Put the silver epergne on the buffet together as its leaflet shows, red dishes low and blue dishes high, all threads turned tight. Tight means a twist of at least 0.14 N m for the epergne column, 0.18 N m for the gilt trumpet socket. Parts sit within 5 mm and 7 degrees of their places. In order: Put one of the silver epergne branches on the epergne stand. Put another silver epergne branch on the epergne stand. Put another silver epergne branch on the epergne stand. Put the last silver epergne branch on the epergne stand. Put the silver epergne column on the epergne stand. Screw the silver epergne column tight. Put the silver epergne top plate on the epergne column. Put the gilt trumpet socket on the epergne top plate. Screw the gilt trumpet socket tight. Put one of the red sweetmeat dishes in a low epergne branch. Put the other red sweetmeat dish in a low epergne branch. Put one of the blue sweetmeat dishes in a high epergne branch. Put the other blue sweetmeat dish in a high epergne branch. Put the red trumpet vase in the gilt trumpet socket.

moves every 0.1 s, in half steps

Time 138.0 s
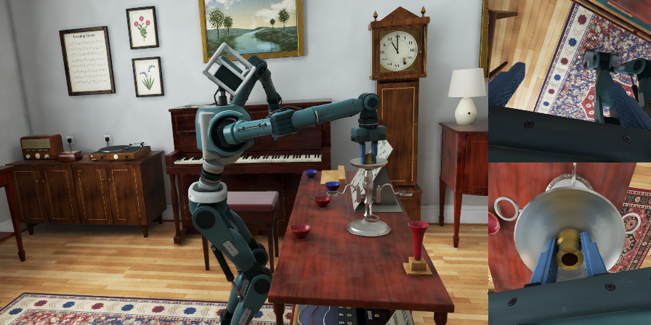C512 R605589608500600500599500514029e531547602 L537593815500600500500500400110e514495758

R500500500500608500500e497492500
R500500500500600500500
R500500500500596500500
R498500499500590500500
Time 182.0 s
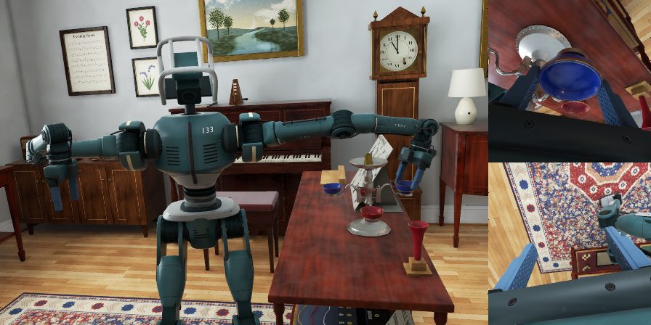C512 R357593551500600500510500599089e314560609 L635610602463592489531502405074e581552604

hold
L500502500
hold
hold
hold
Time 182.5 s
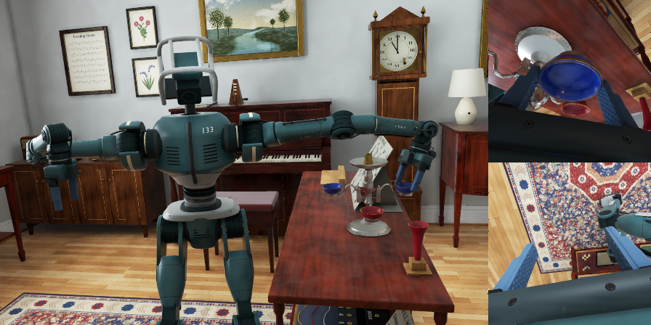C512 R357593551500600500510500599089e314560609 L635611602463592489531502405074e581552604

L500500500500500500516
hold
hold
hold
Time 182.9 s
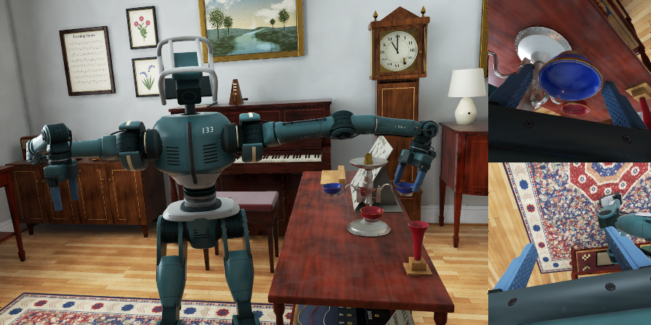C512 R357593551500600500510500599089e314560609 L635611602463592489531502405090e581552604

L500498500
L506486502
L510472503500500500492
L509466502502508494500
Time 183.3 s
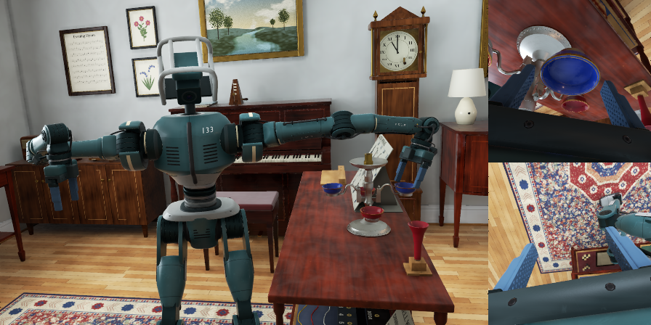C512 R357593551500600500510500599089e314560609 L637608602463592490531502405087e582552607

L508464496503520487500
L501466488504534478500
L495472486504542472500e453430410
L492470481501550466500
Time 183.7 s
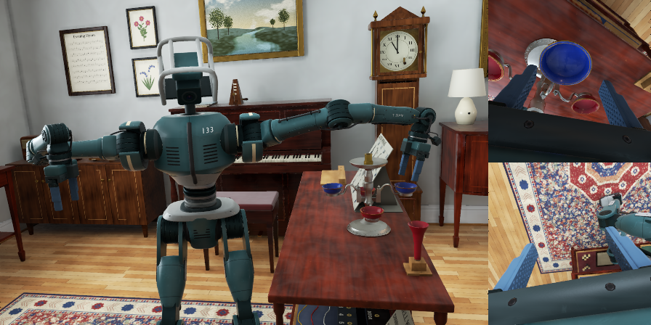C512 R357593551500600500510500599089e314560609 L637600600479598499506500400082e576542594

L489468479500558462500
L490468477497558462500
L490472477493554464500
L492478481492542471500
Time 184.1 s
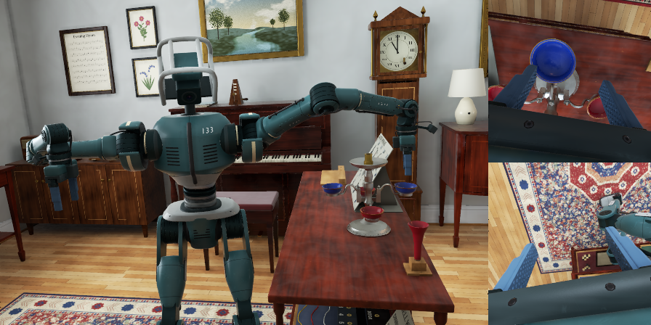C512 R357593551500600500510500599089e314560609 L635594595507600497466500406082e562527579

L494484485494528482500
L497492490496516492500
hold
L500500500500502500500
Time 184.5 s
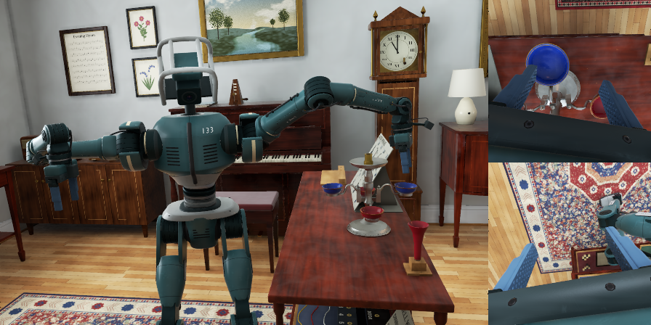C512 R357593551500600500510500599089e314560609 L634592593512599494456500410082e557522578

hold
hold
B503499498
B513497491
B528494480
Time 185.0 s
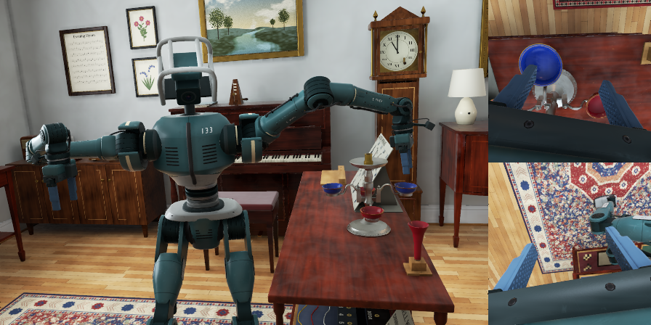C512 R356593551500600500511500599089e314560608 L634592590512599494455500410082e556522575

B542491471
B552488464
B556487462
B552488464
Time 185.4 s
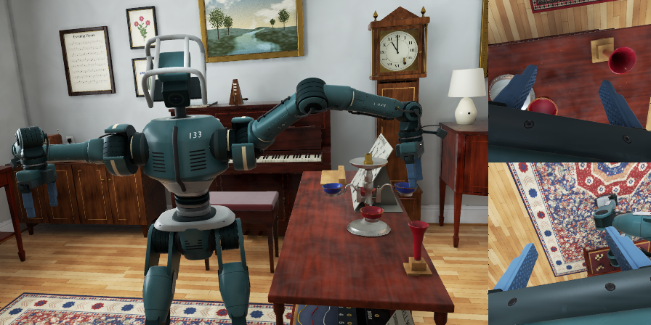C512 R343593537500600500522500597089e308560601 L623592545511599493446500416082e546522544

B543490469
B531493478
B515497489
hold
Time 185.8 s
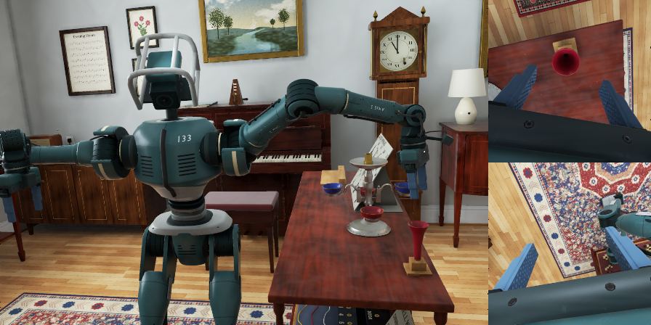C512 R335593532500600500528500596089e304560596 L616592524511599493441501419082e537522523

hold
hold
hold
hold
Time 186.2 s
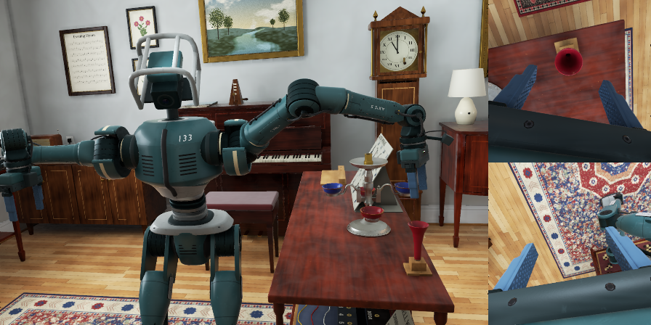C512 R336593533500600500528500596089e304560597 L616592525511599492441500419082e538522524

hold
L500520500
L500542497
L501564496
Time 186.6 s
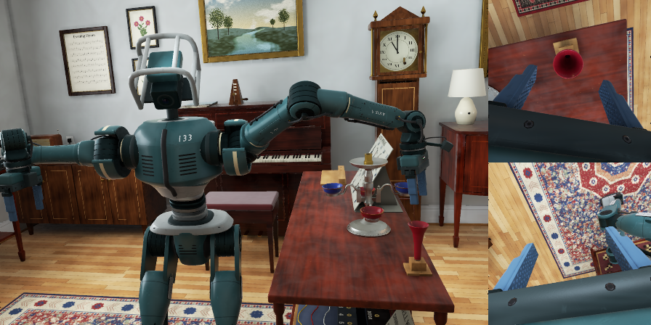C512 R336593533500600500528500596089e304560597 L616598525511599492441500419082e538523523

L501574496498500499500
L501562496
L501540498
L501518498
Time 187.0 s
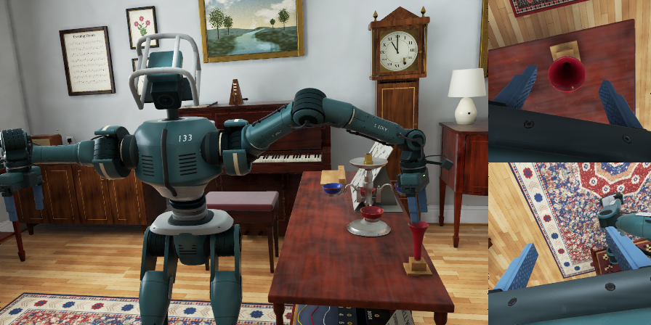C512 R336593532500600500528500596089e304560596 L617609524511599492441500419082e541528522

hold
hold
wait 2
L498520503
L495540506
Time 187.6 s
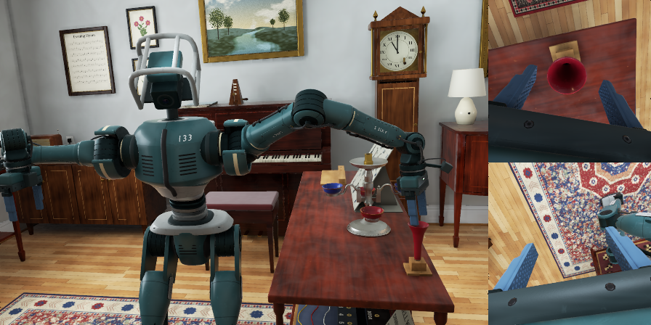C512 R336593533500600500528500596089e304560596 L616611524511599491441500419082e541529522

L499552504
L504554498
L505550496
L505540496
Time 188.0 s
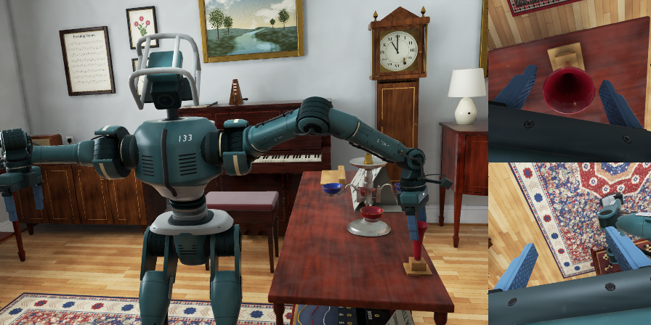C512 R336593533500600500528500596089e304560596 L617622524511599492441500419082e545534522

L503520500
hold
L500500500
L500500500500500500465
hold
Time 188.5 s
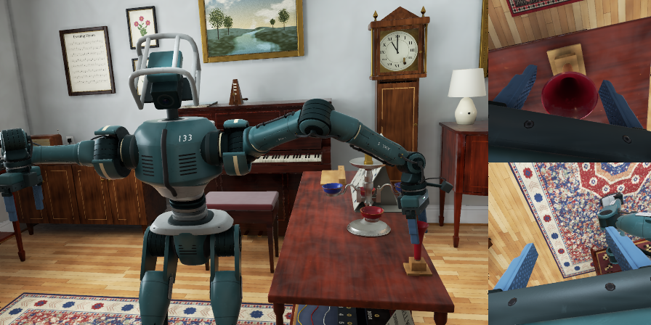C512 R336593533500600500528500596089e304560596 L617625524511599491441500419079e546535522

hold
hold
hold
hold
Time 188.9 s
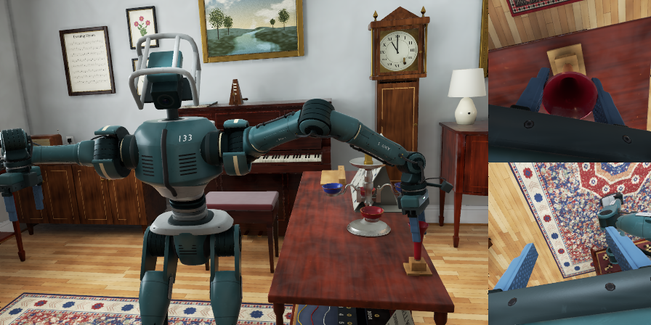C512 R336593533500600500528500596089e304560596 L617625524511599491441500419052e546535522

hold
L498500499500500500495
hold
hold
L500500500
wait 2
L500480500
L500458500
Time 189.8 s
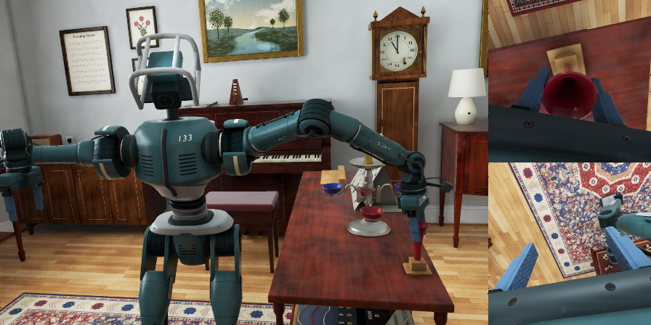C512 R336593533500600500528500596089e304560596 L617625524511599492441500419051e545535522

L496438502
L491428505
L481410511
L469394517
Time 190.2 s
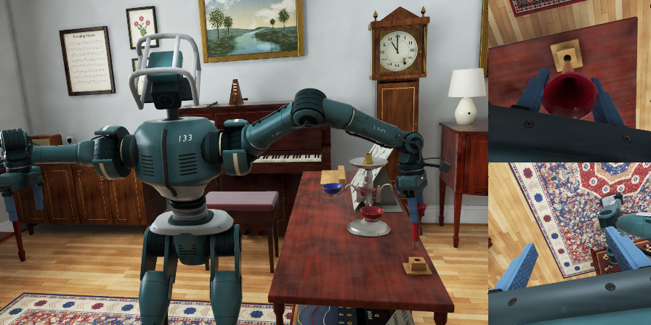C512 R336593532500600500528500596089e304560596 L615608525511599491441500419051e540527522

L463386522
L463386522
L463386522
L463388522502502501500
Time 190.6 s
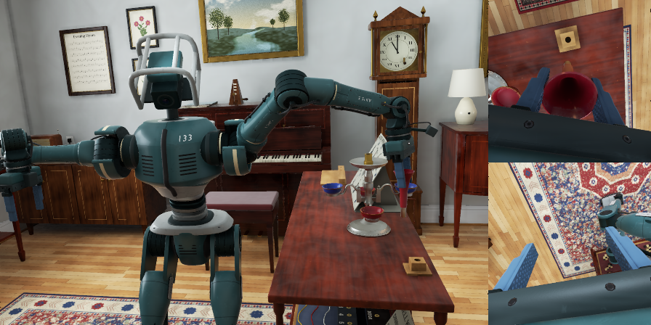C512 R336593533500600500528500596089e304560596 L607583530512599491441500419051e529514523

L461386520
L464388520
L464390520
L468400518
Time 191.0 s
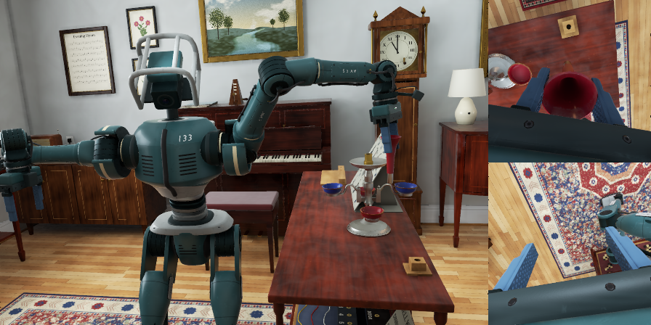C512 R336593533500600500528500596089e304560596 L599559535512599491441500419051e519505527

L476424514
L485450509
L494478505
L497494500
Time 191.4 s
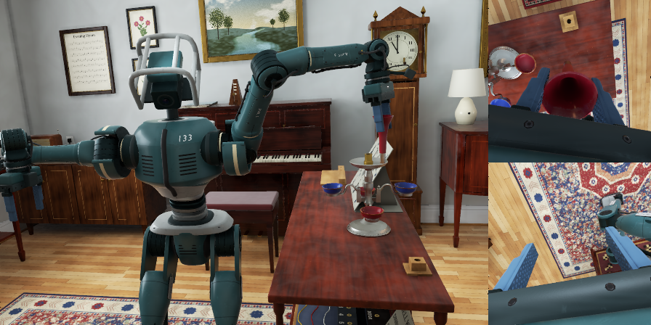C512 R336593533500600500528500596089e304560596 L595547537511599492441500420051e516502529

hold
hold
B499500501
B500500509
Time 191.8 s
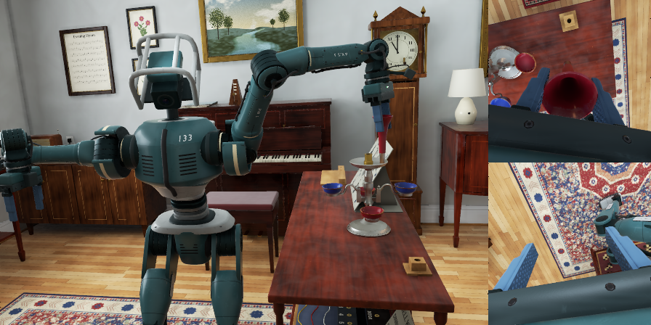C512 R336593532500600500527500596089e304560596 L595547538511599492441500419051e516502529

L502500501 B500500523
B500500539
B500500553
B500500563
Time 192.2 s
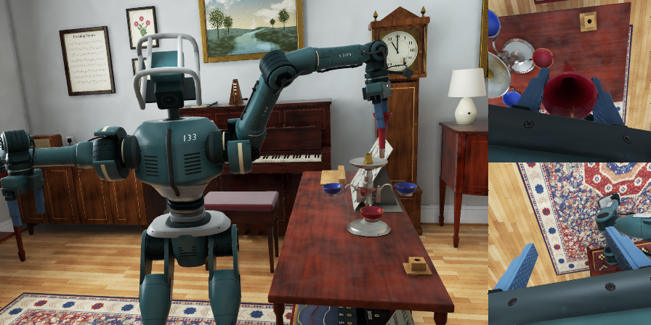C512 R345593520500600500515500599089e304560582 L601547558512599493451500413051e522502538

B500500569
B501500571
B501500569
B500500563
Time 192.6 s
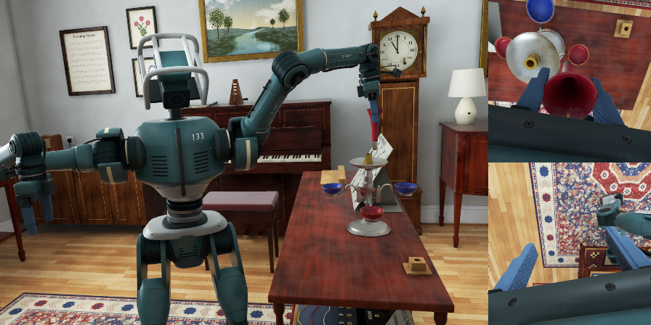C512 R362593502500600500494500600089e310560555 L606547591513599496470500404051e532502556

B500500553
B500500539
B500500522
hold
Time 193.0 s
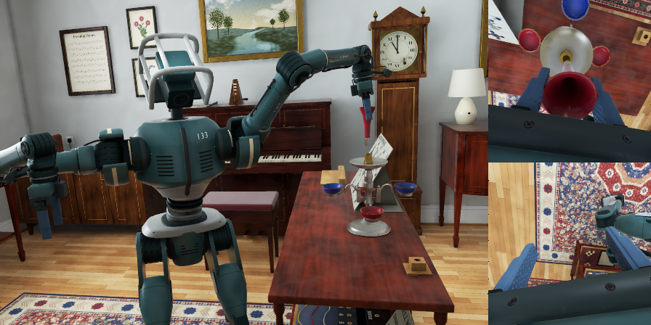C512 R372593495500600500484500599089e316560539 L605548608514599497480500402051e537502567

hold
hold
hold
hold
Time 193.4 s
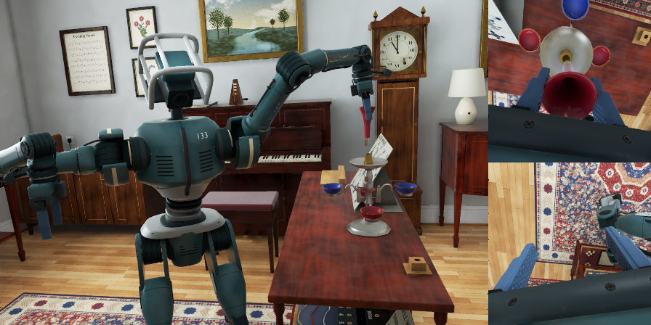C512 R372593495500600500485500599089e316560539 L605547608514599497480500402051e537502567

L499510502
L499518502
L499514502
L500506500
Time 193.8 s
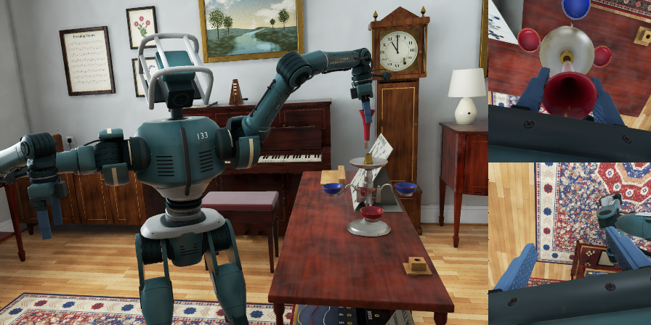C512 R372593495500600500485500599089e316560539 L605550608514599497480500402051e537502567

hold
hold
L503508500
L506516502
L509520502
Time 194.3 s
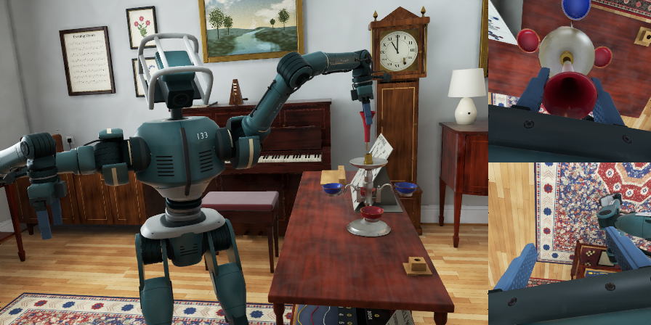C512 R372593495500600500485500599089e316560539 L606552608514599497480500402051e537503566

L507516501
L503518500
L500520500
L499522502
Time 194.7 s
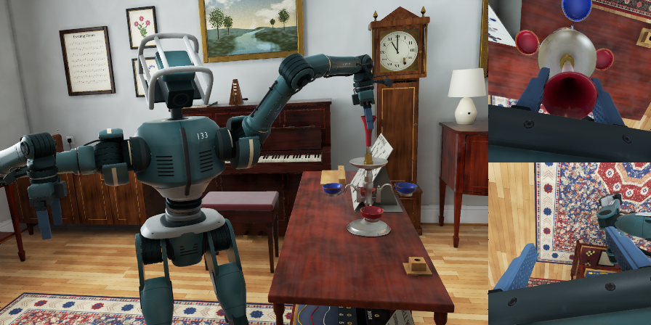C512 R372593495500600500485500599089e316560539 L607556608514599497480500402051e539504566

L499524502
L500522500
L500518500
L500510500
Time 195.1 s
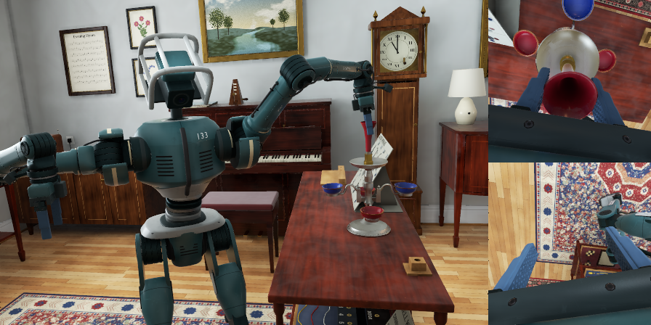C512 R372593495500600500485500599089e316560539 L607561608514599497480500402051e539505565

hold
L498502499500500503500
hold
hold
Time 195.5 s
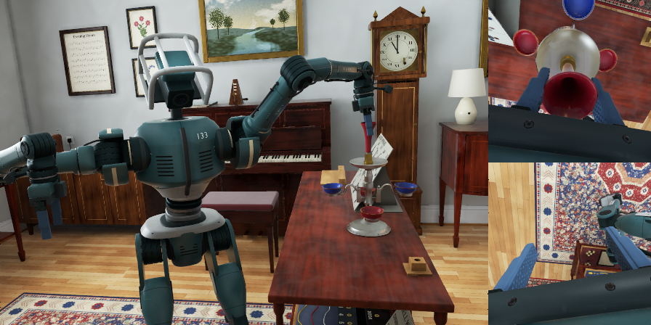C512 R372593495500600500485500599089e316560539 L606561608513599498480500402051e539505565

L500502500500500500522
hold
L501502498
hold
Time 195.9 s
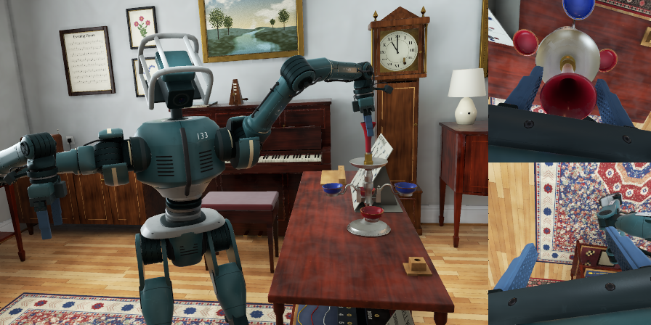C512 R372593495500600500485500599089e316560539 L606561608513599498480500402072e539505565

hold
hold
L499496502
L497478500
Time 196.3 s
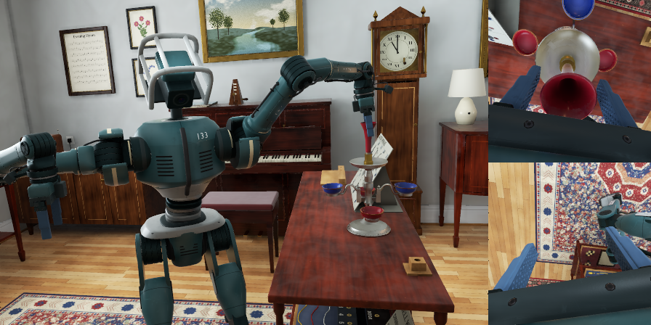C512 R372593495500600500485500599089e316560539 L606561608513599498480500402073e539505565

L494456501500500500525
L489444501
L479444501
L458462498
